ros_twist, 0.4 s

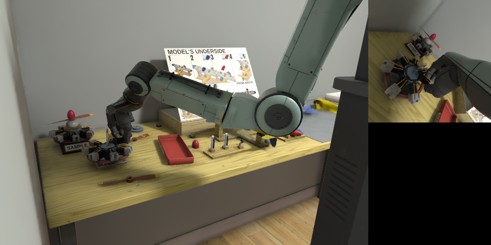R 444 431 868, 20 -10 -97, 86 49 13, 15, tips 18 39 148, 30 72 150, 8 74 150, -14 52 68. Camera -414 446 1196, 92 -23 -31, -24 -97 2

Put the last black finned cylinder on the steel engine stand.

twist: {linear: {x: 0.000, y: 0.000, z: -0.024}, angular: {x: -0.01, y: 0.01, z: 0.01}}
gripper: {position: 0.000}
thumb: {thumb_x: 0.000, thumb_y: 0.000, thumb_z: 0.000}
index: {index_x: 0.000, index_y: 0.000, index_z: 0.000}
middle: {middle_x: -0.001, middle_y: -0.002, middle_z: -0.001}
ring: {ring_x: 0.000, ring_y: 0.000, ring_z: 0.000}
